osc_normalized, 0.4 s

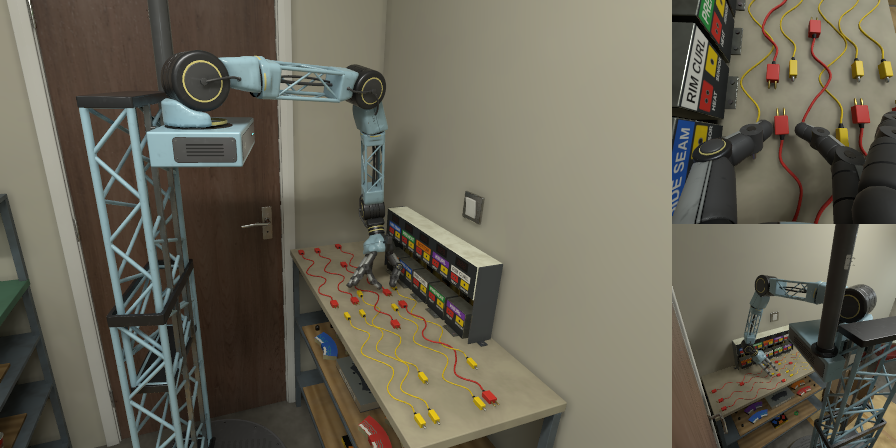R 613 219 41, 10 -55 -83, -98 -19 0, 29, tips 0 -27 176, 30 124 158, 0 25 178, -30 124 158. Base. Camera 285 -1076 737, 11 94 -34, 99 -11 2

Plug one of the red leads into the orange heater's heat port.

[0.004, 0.000, -0.058, 0.000, 0.000, 0.000, 0.61, 0.000, 0.000, 0.000, 0.000, 0.000, 0.000, 0.000, 0.000, 0.000, 0.000, 0.000, 0.000, 0.000, 0.000, 0.000]
